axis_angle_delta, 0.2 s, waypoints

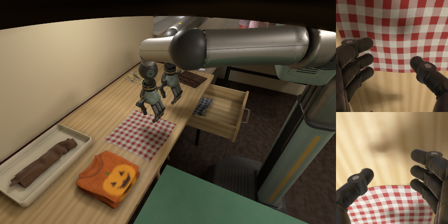R 557 22 865, 0 -1 -100, -97 23 0, 49, tips 0 -34 145, 23 33 147, 0 33 147, -23 33 147. L 596 190 870, 1 0 -100, 97 -23 1, 49, tips 0 34 145, 23 -33 147, 0 -33 147, -23 -33 147. Base. Camera 315 806 1446, 23 -73 -64, -95 -31 1

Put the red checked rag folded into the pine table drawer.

right position: -0.1 0.0 0.1; rotation: 0.07 -0.99 0.13 0.1; gripper: 5.0; thumb: 0.0 0.0 0.0; index: 0.0 0.0 0.0; middle: 0.0 0.0 0.0; ring: 0.0 0.0 0.0
left position: -0.1 0.0 0.1; gripper: 5.0; thumb: 0.0 0.0 0.0; index: 0.0 0.0 0.0; middle: 0.0 0.0 0.0; ring: 0.0 0.0 0.0
base: 4.0 2.6 2.5
